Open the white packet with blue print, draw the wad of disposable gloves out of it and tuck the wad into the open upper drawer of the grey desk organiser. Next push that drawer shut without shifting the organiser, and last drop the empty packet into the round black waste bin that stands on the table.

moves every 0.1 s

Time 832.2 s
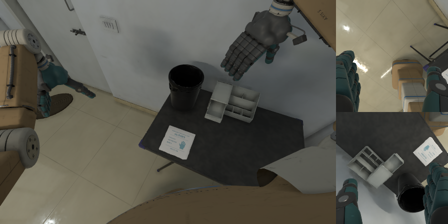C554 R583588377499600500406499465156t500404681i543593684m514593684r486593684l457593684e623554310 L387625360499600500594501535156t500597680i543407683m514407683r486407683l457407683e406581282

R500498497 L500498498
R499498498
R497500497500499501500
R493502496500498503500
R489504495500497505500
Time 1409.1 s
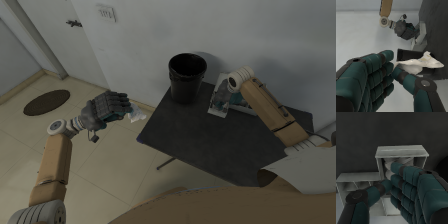C554 R581656384516593533410500544000t500487679i543507683m514507683r486507683l457507683e603603286 L453623351591489541511599501000t500511679i543493684m514493684r486494683l457494683e419614247

R499505499t500523487i500488495m500490495r500490495l500488495
R499505499t500521489m500491496r500491496
hold
R500500498t500520490
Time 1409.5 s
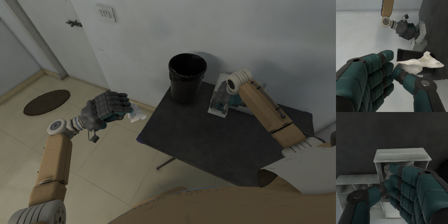C554 R581659384516593533410500544000t500491677i543504682m514504682r486504682l457504682e602604285 L453623351591489541511599501000t500511679i543493684m514493684r486494683l457494683e419614247

hold
Rm500491496r500491496
R499498499t500521490
hold
R499497499
R500491499
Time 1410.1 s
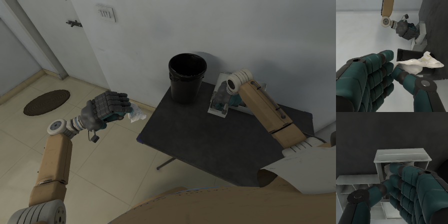C554 R581659384516593533410500544000t500491677i543505682m514505682r486505682l457504682e602604285 L453623351591489541511599501000t500511679i543493684m514493684r486494683l457494683e419614247

R500484499
R501480498
R501480498
R499482495
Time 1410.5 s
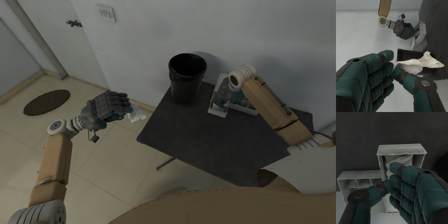C554 R581652384516593533410500544000t500491678i543505682m514505682r486505682l457505682e606601286 L453623351591489541511599501000t500511679i543493684m514493684r486494683l457494683e419614247

R497484492499499500500
R493490485496499502500t500520489i500491496m500492496r500492496l500491496
R489495480494499503500t500515492i500493497m500494497r500494497l500493497
R486500475492500503500t500510495i500495498m500497498r500497498l500495498
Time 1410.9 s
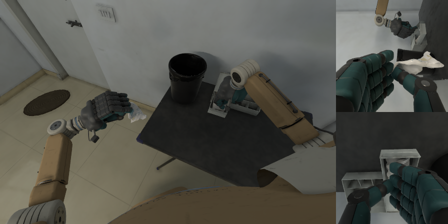C554 R579648378514595529410500543000t500491678i543505682m514505682r486505682l457505682e608599286 L453623351591489541511599501000t500511679i543493684m514493684r486494683l457494683e419614247

R484501471491500504500t500505497i500497499m500499499r500499499l500497499
R484501471491499504500t500499500i500499500m500502500r500502500l500499500
R484502471491499504500t500496502i500501501m500503501r500503501l500501501
R484502470492500504500t500496501
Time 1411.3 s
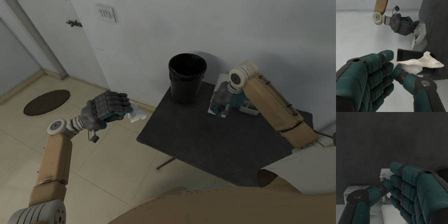C554 R572649366508598517409500542000t500489678i543506683m514506683r486506683l457506683e607601284 L453623351591489541511599501000t500511679i543493684m514493684r486494683l457494683e419614247

R485502470492500504500
R486502471493500503500i500499500m500502500r500502500l500499500
R488504474494500503500t500503499i500497499m500500499r500500499l500497499
R491508481495500502500t500513494i500493497m500495497r500495497l500493497
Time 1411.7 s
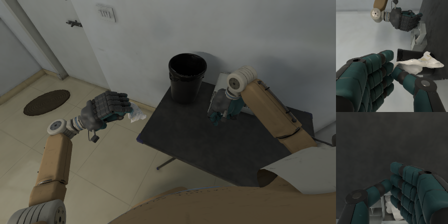C554 R566651354503600508409500542000t500487679i543507683m514507683r486507683l457507683e606604280 L453623351591489541511599501000t500511679i543493684m514493684r486494683l457494683e419614247

R495513489496500502500t500522488i500489495m500491495r500491495l500489495
R497517494496500501500t500520490i500491496m500492496r500492496l500491496
R499518498497500501500t500513494i500494498m500496498r500496498l500494498
R500518499498500501500t500507497i500496499m500498499r500498499l500496499
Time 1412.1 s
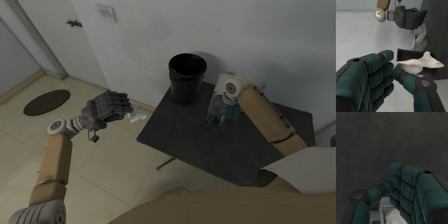C554 R564659351501600502409500542000t500491677i543505682m514505682r486505682l457505682e602607278 L453623351591489541511599501000t500511679i543493684m514493684r486494683l457494683e419614247

R500516499498500501500t500502499i500498500m500501500r500501500l500498500
R500509499t500497502i500500501m500503501r500503501l500500501
Rt500496502i500501501m500504501r500504501l500501501
hold
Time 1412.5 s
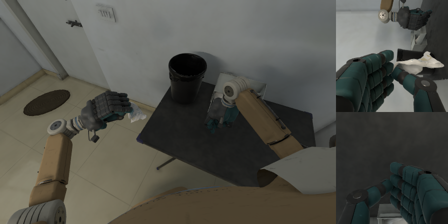C554 R564664351500600500409500542000t500488678i543507683m514507683r486507683l457507683e600608277 L453623351591489541511599501000t500511679i543493684m514493684r486494683l457494683e419614247

hold
R500498500i500499500m500502500r500502500l500499500
R501498502t500508496i500495498m500497498r500497498l500495498
R501498504t500518491i500491496m500493496r500493496l500491496
R501498505t500523487i500489495m500490495r500490495l500489495
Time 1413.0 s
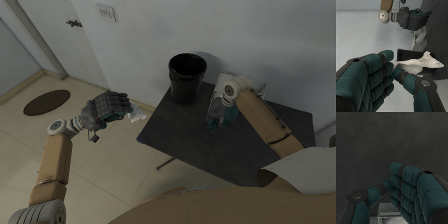C554 R565664353500600500409500542000t500490678i543506682m514506682r486506682l457506682e600608278 L453623351591489541511599501000t500511679i543493684m514493684r486494683l457494683e419614247

R502498505t500516492i500492497m500494497r500494497l500492497
R502498504t500509495i500495498m500497498r500497498l500495498
R502498504t500504498i500497499m500500499r500500499l500497499
R502498504t500498501i500499501m500502501r500502501l500499501
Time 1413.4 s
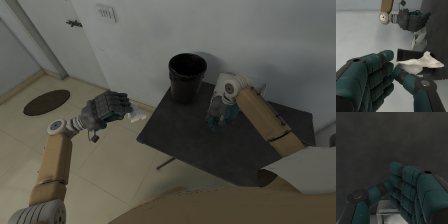C554 R566663355500600500409500542000t500491677i543506682m514506682r486506682l457506682e600607280 L453623351591489541511599501000t500511679i543493684m514493684r486494683l457494683e419614247

R502498504t500495502i500500501m500504501r500504501l500500501
R502498504
R502498504
R502498504t500498501i500499500m500502500r500502500l500499500
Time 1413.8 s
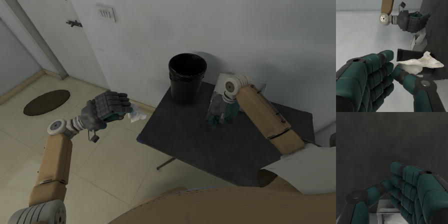C554 R567663357500600500409500542000t500487678i543507683m514507683r486507683l457507683e601606282 L453623351591489541511599501000t500511679i543493684m514493684r486494683l457494683e419614247

R501498504t500509496i500495498m500497498r500497498l500495498
R501498504t500519490i500491496m500493496r500493496l500491496
R502498504t500523488i500489496m500491496r500491496l500489496
R503498504t500517491i500492497m500493497r500493497l500492497
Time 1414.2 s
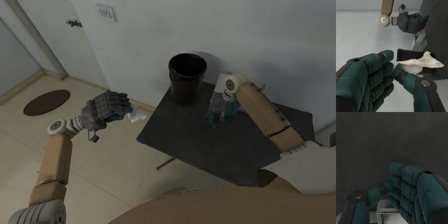C554 R568663359500600500409500542000t500491677i543505682m514505682r486505682l457505682e601606283 L453623351591489541511599501000t500511679i543493684m514493684r486494683l457494683e419614247

R502498503t500511495i500494498m500496498r500496498l500494498
R501498501t500506497i500497499m500499499r500499499l500497499
R500498500t500501500i500499500m500502500r500502500l500499500
Rt500495502i500501501m500504501r500504501l500501501
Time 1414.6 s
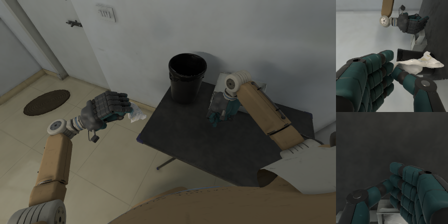C554 R569663361500600500409500542000t500490677i543506682m514506682r486506682l457506682e601605284 L453623351591489541511599501000t500511679i543493684m514493684r486494683l457494683e419614247

Rm500504501r500504501
hold
hold
R502498504t500508497i500495499m500498499r500498499l500495499
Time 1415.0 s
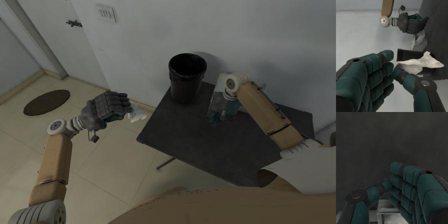C554 R569663361500600500409500542000t500487679i543507683m514507683r486507683l457507683e601605284 L453623351591489541511599501000t500511679i543493684m514493684r486494683l457494683e419614247

R504498510t500518492i500491497m500493497r500493497l500491497
R506498514t500523488i500489496m500490496r500490496l500489496
R506498513t500516492i500492497m500494497r500494497l500492497
R505498512t500510495i500495498m500497498r500497498l500495498
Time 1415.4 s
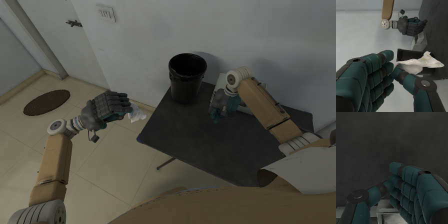C554 R571663367500600500409500542000t500491677i543505682m514505682r486505682l457505682e601604289 L453623351591489541511599501000t500511679i543493684m514493684r486494683l457494683e419614247

R505498512t500505498i500497499m500500499r500500499l500497499
R505498513t500499500i500499500m500502500r500502500l500499500
R505498513t500495502i500501501m500504501r500504501l500501501
R506498512
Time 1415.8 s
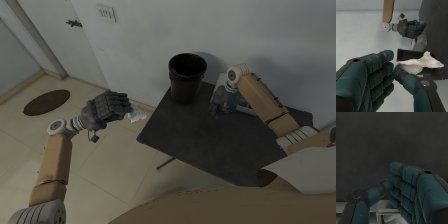C554 R574664373500600500409500542000t500488678i543507683m514507683r486507683l457507683e600602293 L453623351591489541511599501000t500511679i543493684m514493684r486494683l457494683e419614247

R506497513
R506498513i500499500l500499500
R505498513t500508496i500495498m500498498r500498498l500495498
R505498512t500518491i500491496m500493496r500493496l500491496
